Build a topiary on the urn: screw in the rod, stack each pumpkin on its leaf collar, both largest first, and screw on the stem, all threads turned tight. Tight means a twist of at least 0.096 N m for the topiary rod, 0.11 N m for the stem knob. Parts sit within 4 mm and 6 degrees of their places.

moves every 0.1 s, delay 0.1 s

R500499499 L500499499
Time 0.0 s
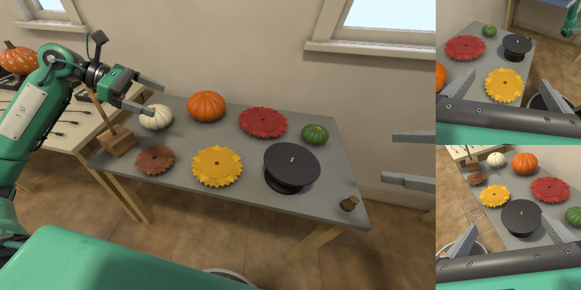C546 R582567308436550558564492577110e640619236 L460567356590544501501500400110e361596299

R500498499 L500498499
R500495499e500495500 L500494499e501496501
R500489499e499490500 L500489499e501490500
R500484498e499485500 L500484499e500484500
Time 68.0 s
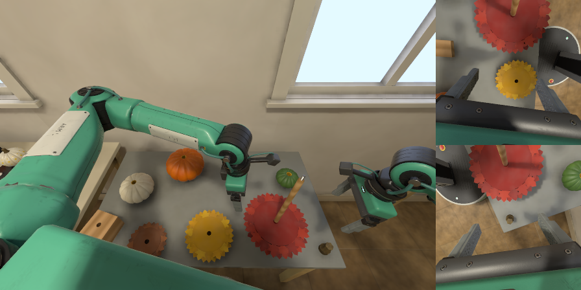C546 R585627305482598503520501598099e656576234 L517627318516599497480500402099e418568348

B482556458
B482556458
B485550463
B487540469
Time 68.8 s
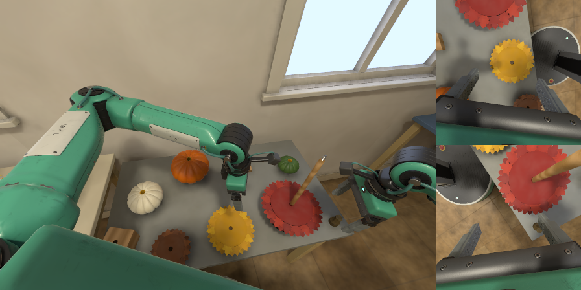C546 R587626305483598504520500598099e661576234 L519627319517599497480500402099e422568349

hold
hold
hold
hold
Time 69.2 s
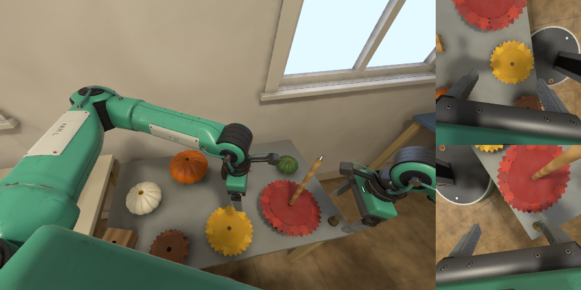C546 R586627305482598503520500598099e658576234 L518627319516599497480500402099e420568348

hold
hold
hold
hold
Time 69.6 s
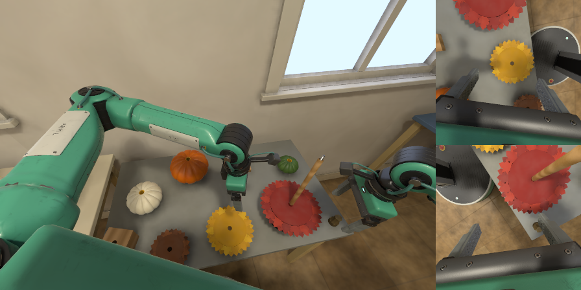C546 R587626305482598504520500598099e659576234 L518627319516599497480500402099e420568348

R493508493 L496499503
R486519487500501500500 L495498507500501499500
R480529482501502501500 L493498511499501498500
R477536478501503501500 L492498514499501498500
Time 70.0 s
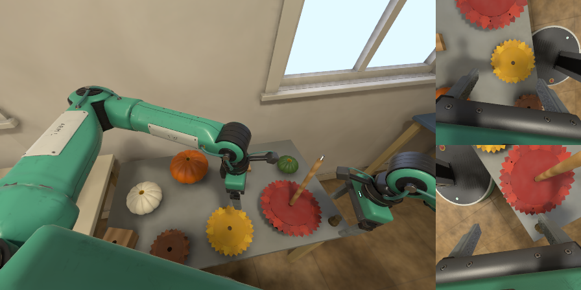C546 R584630303482598504521500598099e659578233 L517627320517599497479500402099e419568348

R475540475501503501500 L491498516499501498500
R473542474501503501500 L491498517499502498500
R471542475500503501500 L489498518499502498500
R467542477500503501500 L487499520499502498500
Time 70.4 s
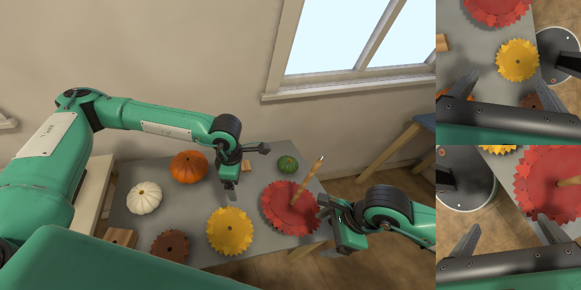C546 R574647293480598506525499597099e657585231 L514626327519598495477499403099e412568346

R461537486501503501500 L483502525498503498500
R454530496501504502500 L477505531498503498500
R450519510501504502500e473540539 L472509535499503498500
R449507521501503502500 L469511535499503498500
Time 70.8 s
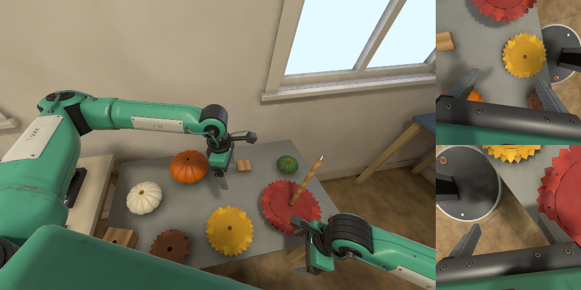C546 R559662287479597507529499596099e651600238 L507627338522597492473498404099e402569343

R450497529501503501500 L468512534499503498500
R452491533501503502500 L469513533500502498500
R454488534501503502500 L470513531500502498500
R455488534 L470513531500502499500
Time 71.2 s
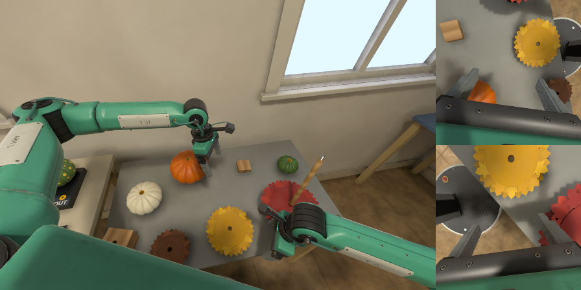C546 R538663298477597509534499594099e637613257 L495632352525596489470497405099e391571337

R455488534501502501500 L470513531499503499500e487501492
R456489535501503502500 L471513531500503498500
R456489534501503502500 L471512532500503498500
R456488534501503502500 L471512531500502499500
